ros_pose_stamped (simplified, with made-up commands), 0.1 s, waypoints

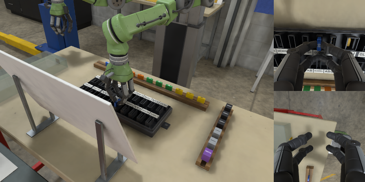R 412 -451 117, 0 0 -100, -98 -17 0, 32, tips 18 -24 146, 18 24 146, -18 24 146, -18 -24 146. L 644 103 60, 2 4 -100, 0 -100 -4, 1, tips 18 7 144, 18 -10 146, -18 -4 145, -18 4 145. Base. Camera 1112 459 530, -69 -42 -59, -54 84 4
right_pose: {position: {x: 0.4124, y: -0.4509, z: 0.1171}, orientation: {x: -0.766, y: 0.643, z: 0.001, w: 0.001}}
right_gripper: {position: 0.0324}
right_thumb: {thumb_x: 0.0184, thumb_y: -0.0239, thumb_z: 0.1464}
right_index: {index_x: 0.0184, index_y: 0.0245, index_z: 0.1463}
right_middle: {middle_x: -0.0184, middle_y: 0.0245, middle_z: 0.1463}
right_ring: {ring_x: -0.0184, ring_y: -0.0244, ring_z: 0.1463}
left_pose: {position: {x: 0.6436, y: 0.1030, z: 0.0604}, orientation: {x: -1.000, y: 0.002, z: -0.011, w: 0.019}}
left_gripper: {position: 0.0011}
left_thumb: {thumb_x: 0.0181, thumb_y: 0.0075, thumb_z: 0.1445}
left_index: {index_x: 0.0184, index_y: -0.0097, index_z: 0.1456}
left_middle: {middle_x: -0.0184, middle_y: -0.0043, middle_z: 0.1446}
left_ring: {ring_x: -0.0184, ring_y: 0.0043, ring_z: 0.1446}
base: {forward: 0.0000, left: 0.0000, turn_left: 0.000}

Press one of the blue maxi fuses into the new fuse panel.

right_pose: {position: {x: 0.4144, y: -0.4510, z: 0.1166}, orientation: {x: -0.763, y: 0.647, z: 0.001, w: 0.001}}
right_gripper: {position: 0.0327}
right_thumb: {thumb_x: 0.0184, thumb_y: -0.0241, thumb_z: 0.1464}
right_index: {index_x: 0.0184, index_y: 0.0248, index_z: 0.1464}
right_middle: {middle_x: -0.0184, middle_y: 0.0248, middle_z: 0.1464}
right_ring: {ring_x: -0.0184, ring_y: -0.0247, ring_z: 0.1464}
left_pose: {position: {x: 0.6418, y: 0.1032, z: 0.0587}, orientation: {x: -1.000, y: 0.003, z: 0.001, w: 0.018}}
left_gripper: {position: 0.0000}
left_thumb: {thumb_x: 0.0181, thumb_y: 0.0088, thumb_z: 0.1446}
left_index: {index_x: 0.0184, index_y: -0.0099, index_z: 0.1468}
left_middle: {middle_x: -0.0184, middle_y: -0.0055, middle_z: 0.1447}
left_ring: {ring_x: -0.0184, ring_y: 0.0055, ring_z: 0.1447}
base: {forward: 0.0005, left: 0.0006, turn_left: 0.001}
